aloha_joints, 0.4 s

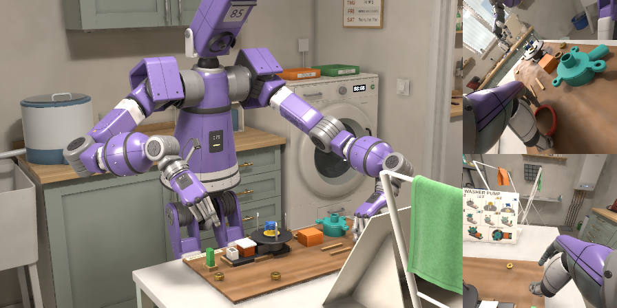R joints 30 59 -22 113 51 -60 59, 478 -253 165, 12 45 -89, 96 -27 0, 23, tips 15 21 125, 15 74 125, 6 43 74, -10 40 66. L joints 62 20 -30 36 74 -82 -106, 556 200 27, 18 -2 -98, 12 99 0, 44, tips 14 -7 124, 15 -88 126, 6 -44 74, -10 -40 66. Torso joints 535. Base. Camera 1665 -889 665, -84 49 -24, 51 86 -3
[1.089, 0.353, -0.522, 0.620, 1.297, -1.427, -1.842, 0.46, 0.014, -0.007, 0.124, 0.015, -0.088, 0.126, 0.006, -0.044, 0.074, -0.010, -0.040, 0.066, 0.518, 1.028, -0.386, 1.981, 0.887, -1.045, 1.037, 0.24, 0.015, 0.021, 0.125, 0.015, 0.074, 0.125, 0.006, 0.043, 0.074, -0.010, 0.040, 0.066, 0.535, 0.000, 0.000, 0.000]

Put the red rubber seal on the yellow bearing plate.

[1.089, 0.354, -0.521, 0.623, 1.296, -1.427, -1.840, 0.44, 0.015, -0.007, 0.125, 0.015, -0.086, 0.126, 0.006, -0.043, 0.072, -0.010, -0.040, 0.064, 0.518, 1.028, -0.385, 1.981, 0.887, -1.045, 1.037, 0.24, 0.015, 0.020, 0.124, 0.015, 0.073, 0.125, 0.006, 0.043, 0.074, -0.010, 0.040, 0.066, 0.535, 0.000, 0.000, 0.000]
